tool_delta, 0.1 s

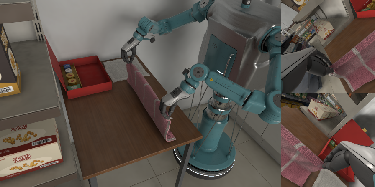R -40 652 1085, 1 100 0, -92 1 -40, 0, tips 13 37 125, 18 51 126, 5 52 126. L 143 652 668, 1 100 1, 91 -1 41, 0, tips 15 -42 125, 22 -60 124, 4 -54 127. Base. Camera 827, 3 63 77, 100 -4 0

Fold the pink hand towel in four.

R500533530499500500499t504525490i502485494m500492496 L498467529501500500500t502480492i499508497m500510495 B500500500
